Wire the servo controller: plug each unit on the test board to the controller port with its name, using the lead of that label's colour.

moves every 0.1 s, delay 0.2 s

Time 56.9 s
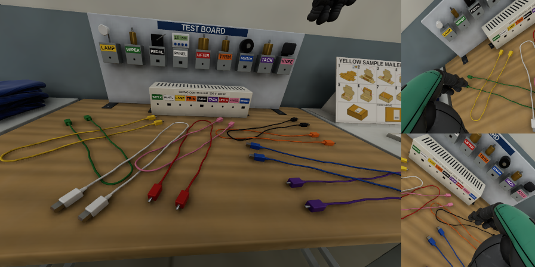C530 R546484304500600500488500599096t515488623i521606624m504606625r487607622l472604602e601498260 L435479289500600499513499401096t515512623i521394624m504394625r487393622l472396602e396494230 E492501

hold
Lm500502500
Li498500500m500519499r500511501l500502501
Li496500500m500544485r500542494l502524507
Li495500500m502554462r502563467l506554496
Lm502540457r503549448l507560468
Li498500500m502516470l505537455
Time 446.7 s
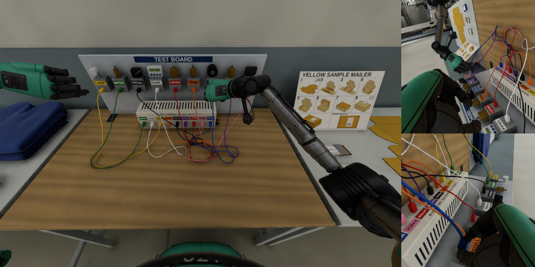C547 R512583380494560580400501492002t516535624i516559625m507545563r490543556l478541551e584578282 L411556345526550583406493534012t516472624i515435626m506457574r490460566l479461559e372530233 E500543

R503519532501502500500
R502524524
R501520519
R501514512
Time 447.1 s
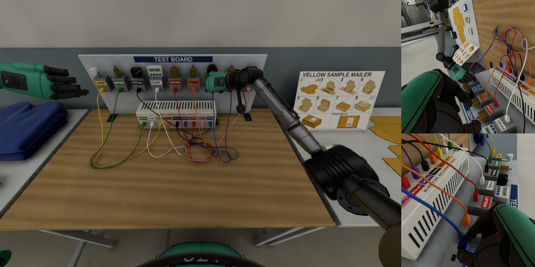C547 R514585399501560580400500501002t516535624i516559625m507545563r490543556l478541551e575573289 L411556345526550583406493534012t516472624i515435626m506457574r490460566l479461559e372530233 E500543

R501506505
hold
hold
hold
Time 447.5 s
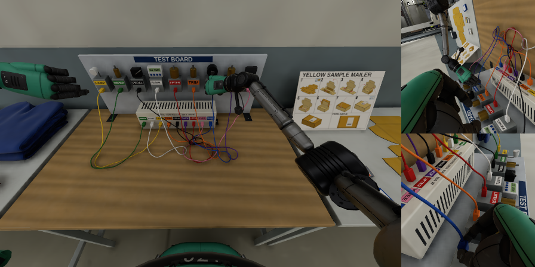C547 R514590403501560580400500501002t516535624i516559625m507545563r490543556l478541551e571572291 L411556345526550583406493534012t516472624i515435626m506457574r490460566l479461559e372530233 E500543

R500500502499496501500
R501501505499493501500
R501500507499495501500
R500499508
R499499506500499500500
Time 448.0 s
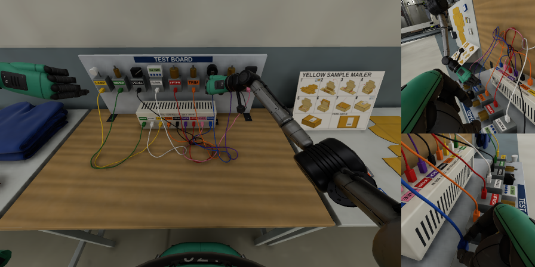C547 R514591405496561579400500495002t516535624i516559625m507545563r490543556l478541551e570570292 L411556345526550583406493534012t516472624i515435626m506457574r490460566l479461559e372530233 E500543

R500500505500499499500
R500498503
R500497503500500499500
R500501503
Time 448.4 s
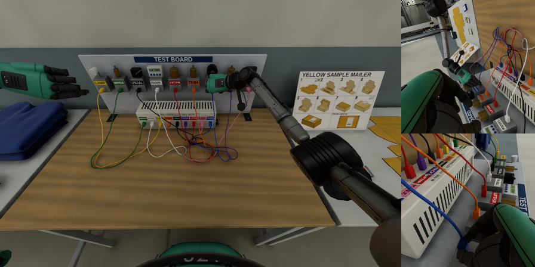C547 R514590407495561579400500494002t516535624i516559625m507545563r490543556l478541551e567568295 L411556345526550583406493534012t516472624i515435626m506457574r490460566l479461559e372530233 E500543

R500503502
R501501502
R501497502t503533484m500500499l500501500
R501498503500499499500
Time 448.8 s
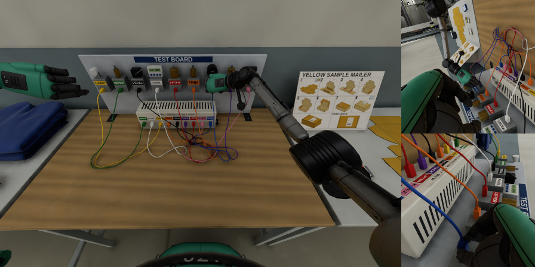C547 R514591408495561579400500493002t516535624i516559625m507545563r490543556l478541551e566567295 L411556345526550583406493534012t516472624i515435626m506457574r490460566l479461559e372530233 E500543

R500501502
hold
hold
hold
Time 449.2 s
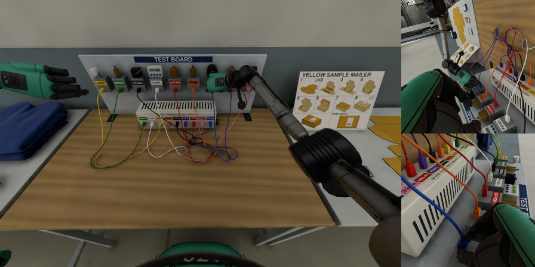C547 R514590408495561579400501492002t516535624i516559625m507545562r490543556l478542551e566566296 L411556345526550583406493534012t516472624i515435626m506457574r490460566l479461559e372530233 E500543

R501502504501500498500
R502503507501499497500
R502499508500499496500
R502496509500499496500
